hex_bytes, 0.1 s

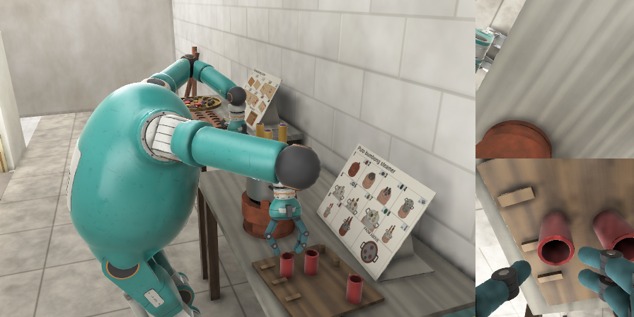R 127 665 986, 4 97 -26, 98 0 18, 43, tips 0 -31 146, 12 29 147, -12 29 147. L -11 579 1503, 0 100 2, 67 -1 74, 126, tips 0 95 132, 12 -93 134, -12 -93 134. Base. Camera 769, -1 37 93, 100 2 0

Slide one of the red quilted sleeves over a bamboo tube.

81E7FF85A8017F581CA9B800800800800800800800800800800800800800800800000800800800800800800800800800800800800
